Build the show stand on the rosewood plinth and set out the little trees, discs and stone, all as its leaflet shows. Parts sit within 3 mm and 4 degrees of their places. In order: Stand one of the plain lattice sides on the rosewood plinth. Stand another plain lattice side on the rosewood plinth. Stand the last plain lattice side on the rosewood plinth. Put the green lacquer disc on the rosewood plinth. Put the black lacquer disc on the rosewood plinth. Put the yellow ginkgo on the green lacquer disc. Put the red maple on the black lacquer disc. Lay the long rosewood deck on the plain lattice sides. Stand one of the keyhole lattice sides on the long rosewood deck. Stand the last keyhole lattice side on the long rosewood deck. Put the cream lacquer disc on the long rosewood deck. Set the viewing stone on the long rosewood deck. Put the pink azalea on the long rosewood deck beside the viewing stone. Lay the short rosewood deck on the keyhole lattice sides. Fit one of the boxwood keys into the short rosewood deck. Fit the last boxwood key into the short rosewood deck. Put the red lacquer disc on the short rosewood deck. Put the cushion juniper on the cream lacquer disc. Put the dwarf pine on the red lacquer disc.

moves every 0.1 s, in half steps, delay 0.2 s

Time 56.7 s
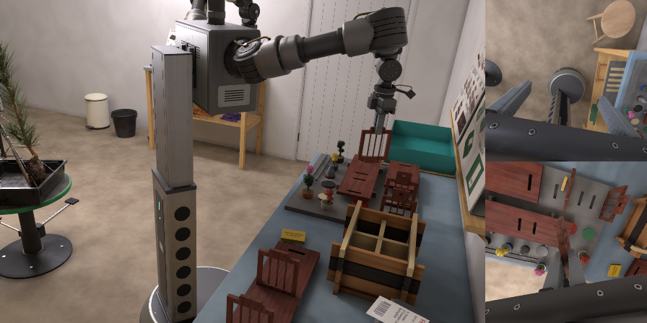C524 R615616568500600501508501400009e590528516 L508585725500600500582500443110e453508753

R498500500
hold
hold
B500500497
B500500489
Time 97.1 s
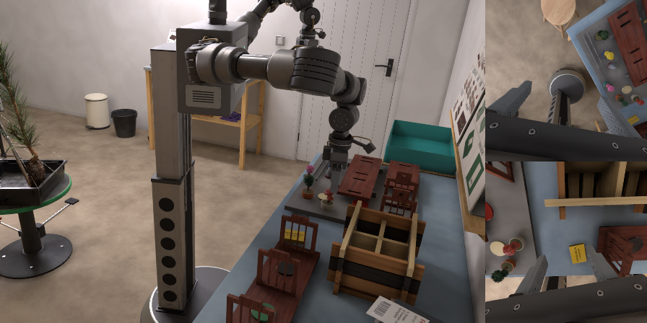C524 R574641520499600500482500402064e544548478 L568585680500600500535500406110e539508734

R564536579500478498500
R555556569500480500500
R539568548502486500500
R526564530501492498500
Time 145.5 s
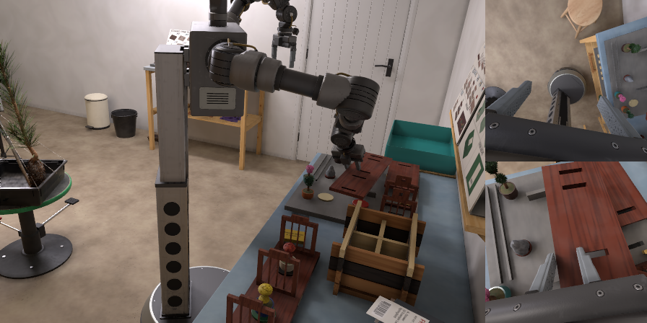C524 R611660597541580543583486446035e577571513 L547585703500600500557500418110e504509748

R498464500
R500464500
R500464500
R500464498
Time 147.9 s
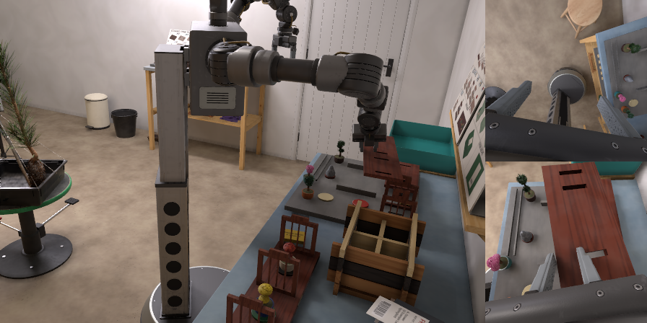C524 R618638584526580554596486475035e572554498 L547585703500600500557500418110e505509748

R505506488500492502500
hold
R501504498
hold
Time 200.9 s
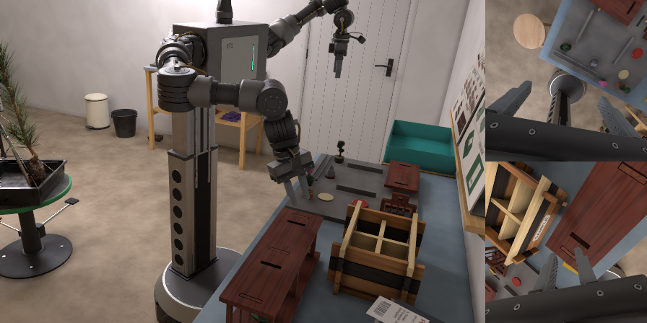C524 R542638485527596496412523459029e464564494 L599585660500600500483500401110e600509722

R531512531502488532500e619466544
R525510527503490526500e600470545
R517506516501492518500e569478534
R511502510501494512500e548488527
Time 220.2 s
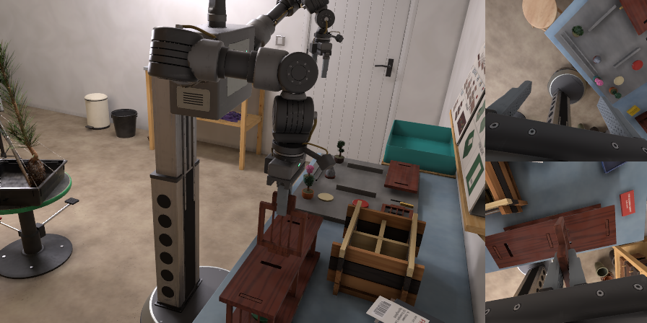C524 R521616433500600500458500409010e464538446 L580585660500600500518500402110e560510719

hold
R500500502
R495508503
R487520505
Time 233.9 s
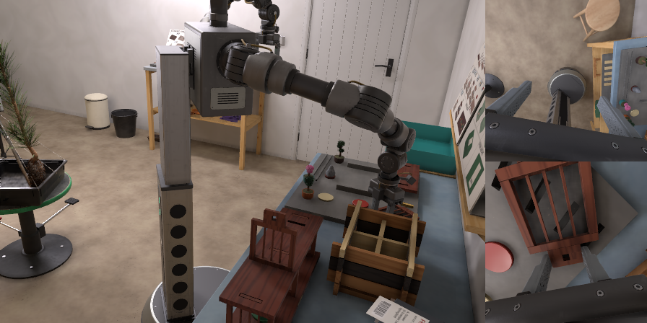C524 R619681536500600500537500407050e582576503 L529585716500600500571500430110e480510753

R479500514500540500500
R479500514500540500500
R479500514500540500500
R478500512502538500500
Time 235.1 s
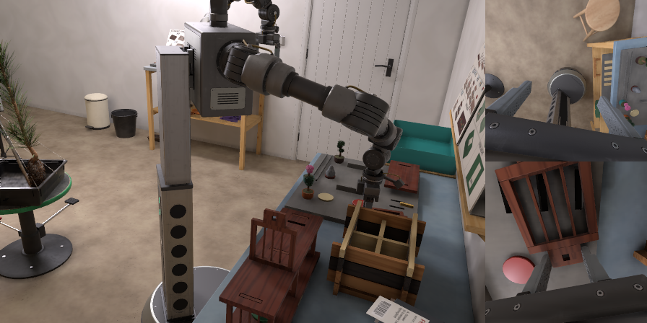C524 R610683542500600500474500403050e580580501 L529585716500600500571500430110e479510753

hold
hold
hold
R500488500
R500476500500500498500
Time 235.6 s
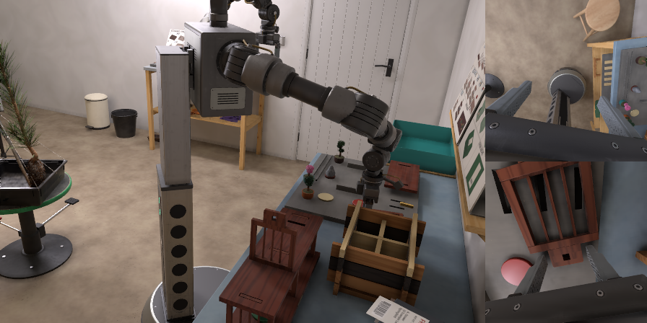C524 R610683542500600500475500403066e580580501 L529585716500600500571500430110e479510753

R496466501497500488500
R494466501494500477500
R490474501492500467500
R490482502490500461500
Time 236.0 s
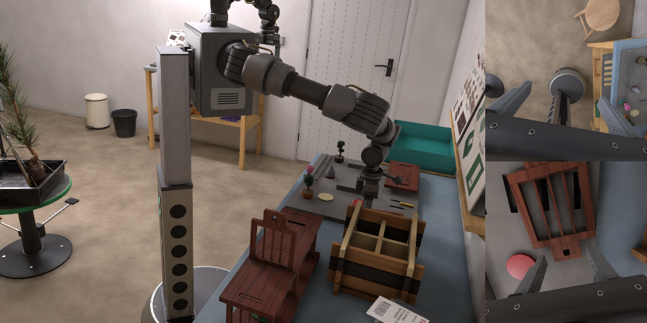C524 R609677543507600498475500403066e579578498 L529585716500600500571500430110e480510753

R488486501490500459500
R490486502490500459500
R490486502490500461500
R488486503490500461500
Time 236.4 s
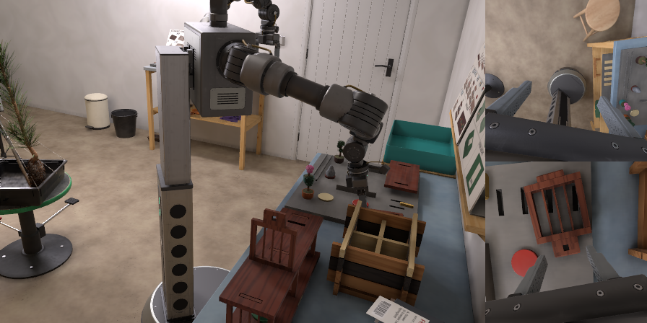C524 R607674543533594491475500403066e577578495 L529585716500600500571500430110e479510753

R488486503488500462500
R488486503489500464500e526524551
R491490504492500467500e536516575
R491492506493500473500e557496611
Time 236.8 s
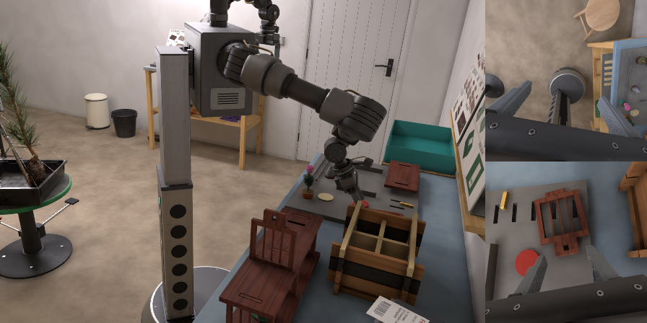C524 R605671543556582485475500403066e579583500 L529585716500600500571500430110e479510753

R494496508495500481500e565474634
R502494501495500489500e553458633
R507494494496502493500
Re514486540
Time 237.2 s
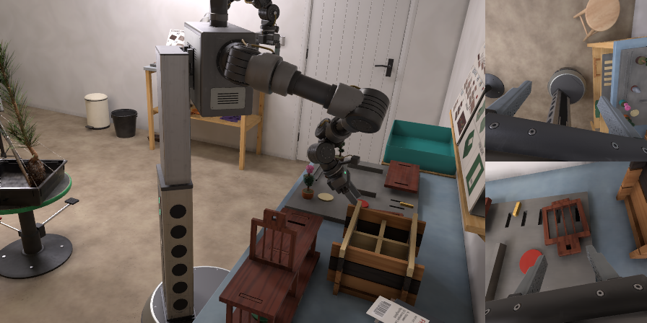C524 R604670545567572484476501403066e589579522 L529585716500600500571500430110e480510753

hold
hold
hold
R500500500
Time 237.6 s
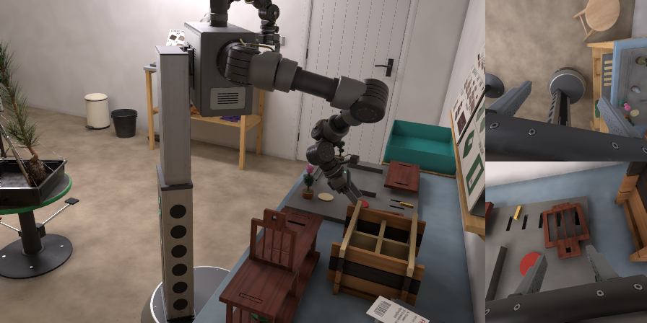C524 R604669544568571483475501403066e591577527 L529585716500600500571500430110e480510753

R500502502
R502512500
R506524499
R511534495e487516472
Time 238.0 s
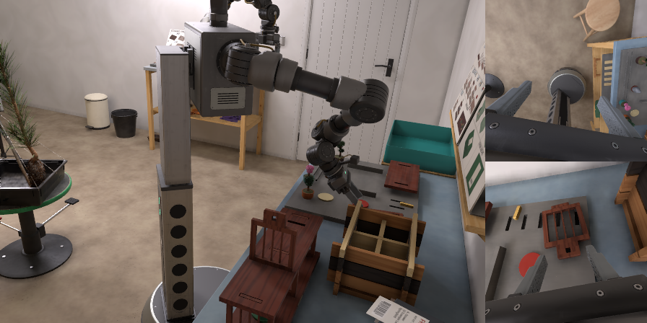C524 R604670544568571482475500403066e591578527 L529585716500600500571500430110e480510753

R515538496500502500500e486518460
R515532496e484512463
R515522496500500500500e488500470
R514518497e493496479
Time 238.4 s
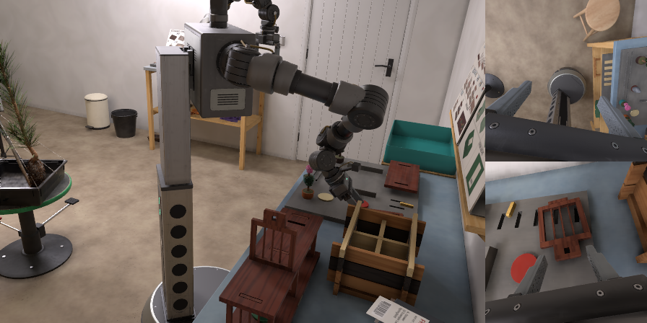C524 R607678543568571481473500404066e588581521 L529585716500600500571500430110e479510753

R515514496e494494483
R514512498e495496487
R512512497e498496490
R506508499e496500493
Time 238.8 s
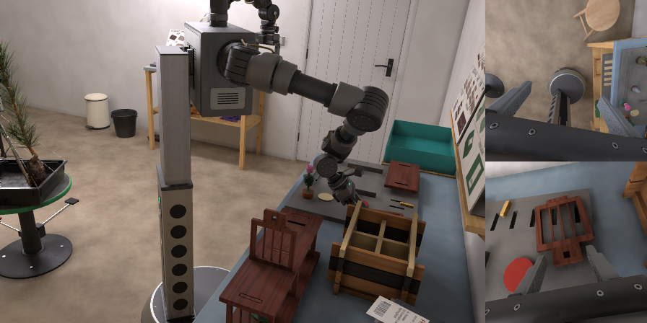C524 R610680543568571481474500404066e587581517 L529585716500600500571500430110e480510753

Re499498496
hold
R500498500500500500460
R500500500500500500460
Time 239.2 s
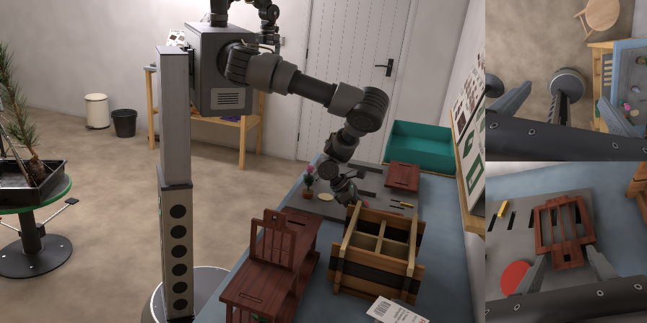C524 R611681542568571481474500404066e587580516 L529585716500600500571500430110e479510753

R500500500500500500460
R500500500500500500460
R500500500500500500460
R500500500500500500490
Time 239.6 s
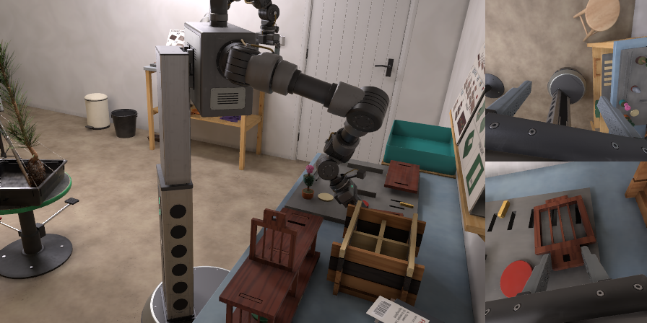C524 R611681542568571481474500403050e587580516 L529585716500600500571500430110e479510753

R500500500500500500490
R498500500500500500490
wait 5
R500488500
R500476500e492500475
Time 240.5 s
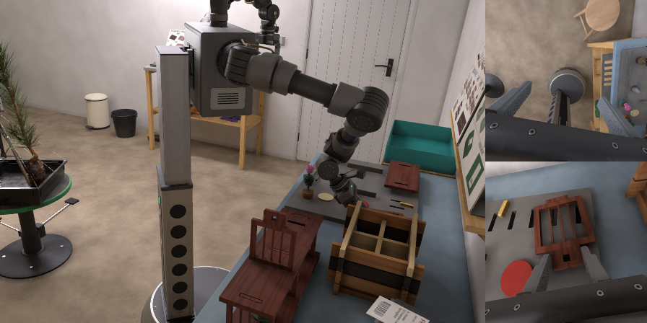C524 R611681542568571481474500403049e587581516 L529585716500600500571500430110e479510753

R502466500e484504463
R500462498e481508459
R500458498e487504472
R498458500500502502500
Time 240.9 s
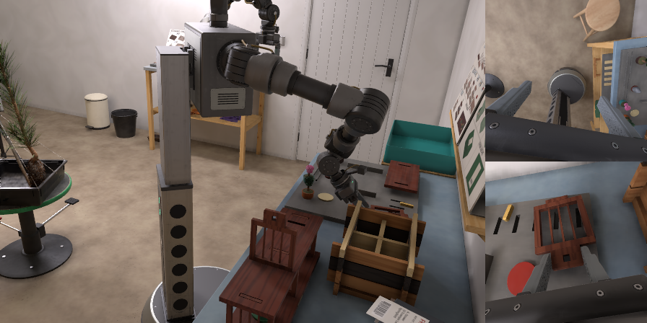C524 R611676542567571481474500403049e585581510 L529585716500600500571500430110e479510753

R495458503502506508500
R489462505504512517500e514466513
R481464507508516525500e518440520
R475466508510520531500e521422519
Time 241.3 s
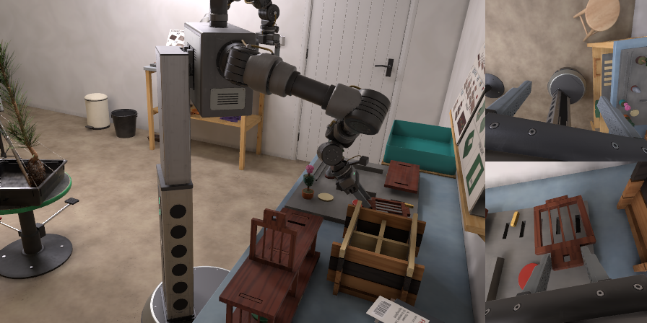C524 R609667543561577480469500405049e585578509 L529585716500600500571500430110e479510753

R473466507512522532500e511420512
R471464509513522534500
R471466509515522533500
R472466511517522533500
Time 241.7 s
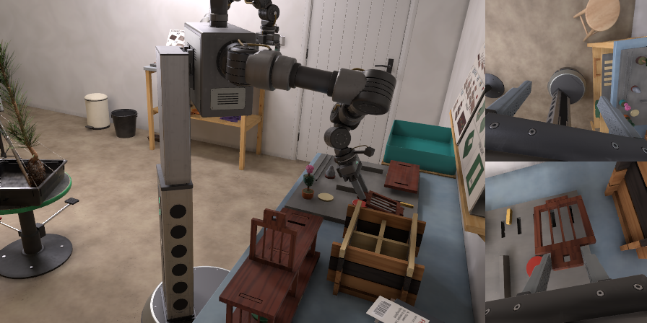C524 R605661544543588480458500409049e587564511 L529585716500600500571500430110e479510753

R472466511519522532500
R470464514521522532500
R471462516521522532500
R473462515522522529500
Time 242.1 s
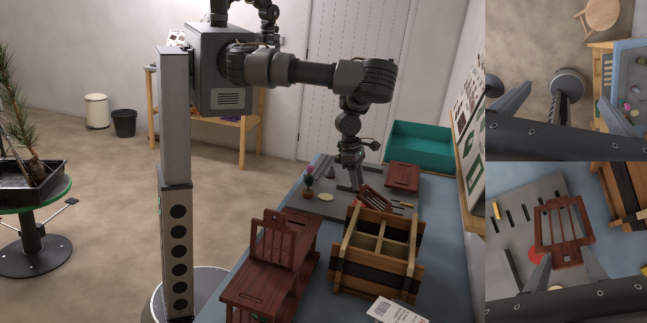C524 R599654546521597486445500417049e584557504 L529585716500600500571500430110e479510753

R474460511522522528500
R475456508523524527500
R477452506523524525500
R478452504524524523500
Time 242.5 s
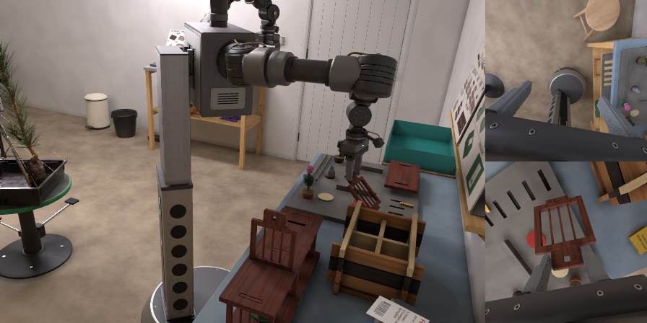C524 R594646549501600499433500426049e579553496 L529585716500600500571500430110e479510753

R478450504524524523500
R478448504526526522500
R479448505526526520500
R481448505528526520500e454494448
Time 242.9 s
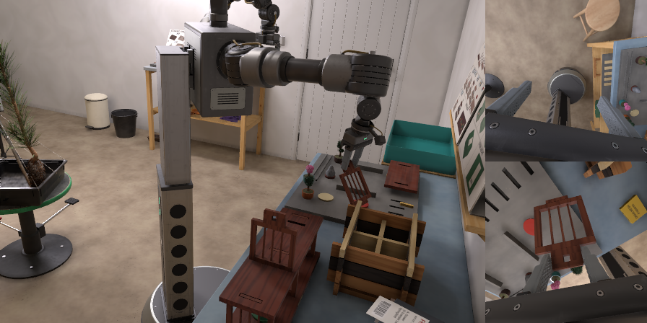C524 R589635550485597519420500440049e572551486 L529585716500600500571500430110e479510753

R481448505529524517500
R483446504529524517500
R483448504529524515500
R483446504529526515500
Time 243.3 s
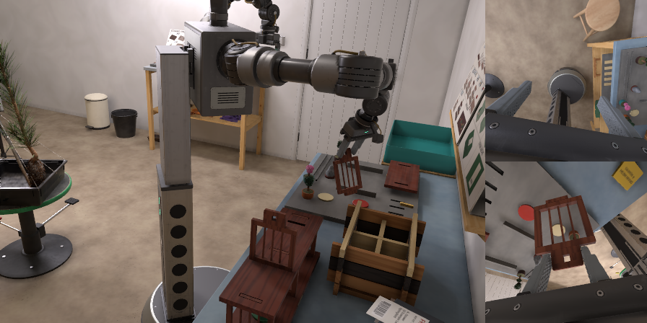C524 R586626550480591537412500453049e563551477 L529585716500600500571500430110e480510753

R485446504530526513500
R485448504530524511500
R486456503527520508500
R488464503522516507500
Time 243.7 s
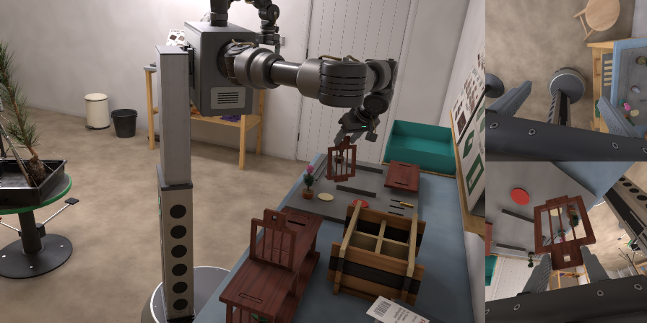C524 R583616551480579558405499468049e551554468 L529585716500600500571500430110e480510753

R492474502516510504500
R496484501509508504500
R500492502504504501500
hold
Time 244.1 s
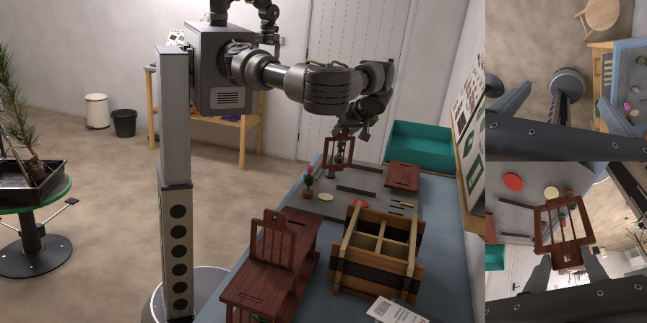C524 R581610551484571568403499477049e544556463 L529585716500600500571500430110e480510753

hold
hold
B500500497
B500500489
B500500476
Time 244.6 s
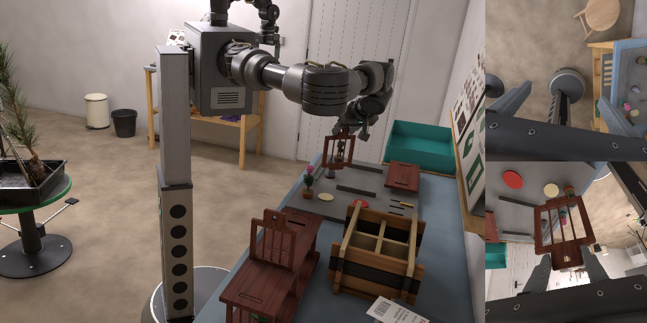C524 R581610551484571569403500477049e543556463 L529585716500600500571500429110e480510753

R499500496 L501500498 B500500462
B500500451
B500500440
L501498498 B500500432
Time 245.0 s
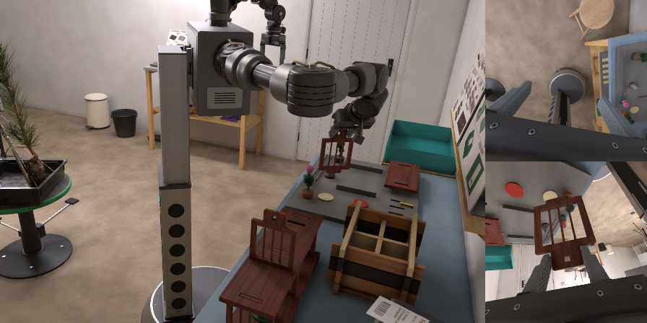C524 R574610538492571570401500489049e529556456 L542585708500600500562500422110e494510751

R498498499 B500500424
B500500422
B500500419
B500500420
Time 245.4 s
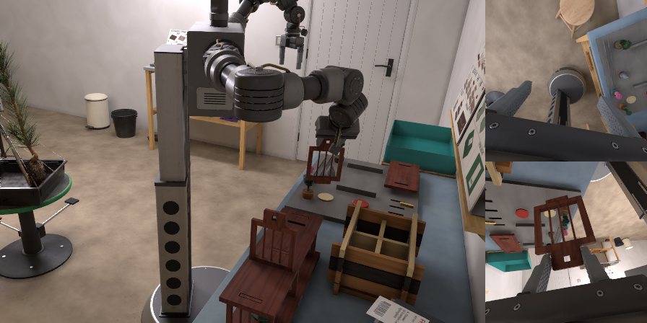C524 R557610516507571570401500511049e496556446 L562585689500600500544500410110e524510742

L500500498 B500500422
B500500426
B500500433
L499500502 B500500441
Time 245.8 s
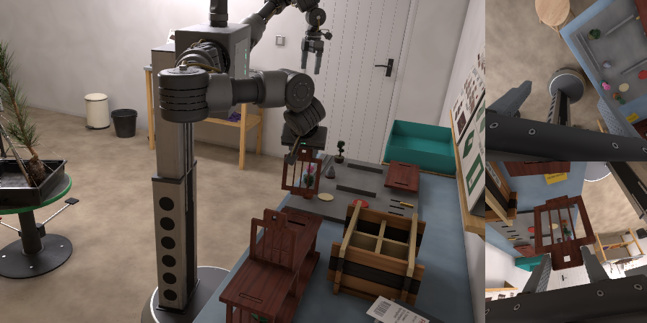C524 R538610500521571567405500530049e460556444 L577585668500600500526500403110e553509725

B500500451
R500500502 L499500504 B500500463
B500500477
R503500503 B500500489
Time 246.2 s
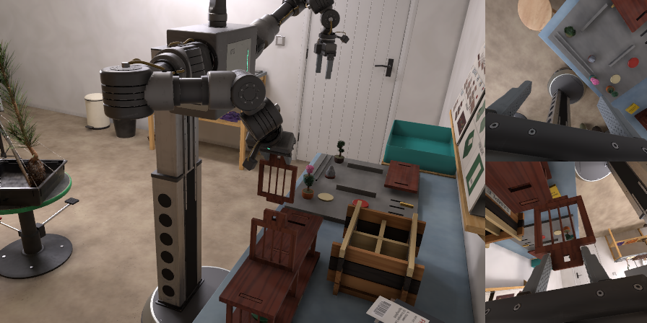C524 R521610490531571563410500544049e436556446 L585585650500600500510500401110e569509711

L499500504
R503498503
hold
L500500500
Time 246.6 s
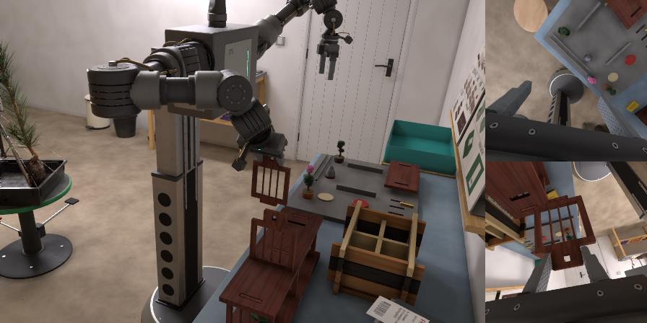C524 R520610490532571563411500545049e434556447 L585585650500600500509500400110e571510710

hold
hold
hold
hold
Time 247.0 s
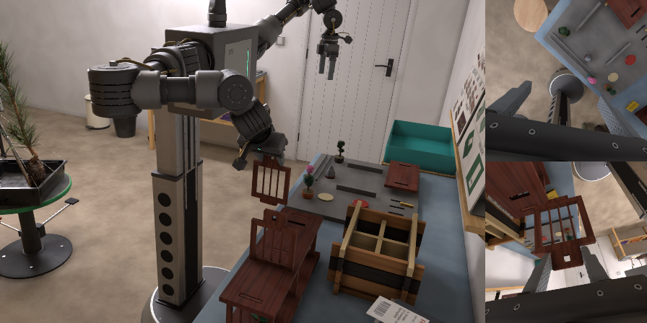C524 R520610490532571563411500545049e434556447 L585585650500600500509500400110e571510710

R504498491
R511498477
R521496451500498500500
R530498430
R536500414500496500500
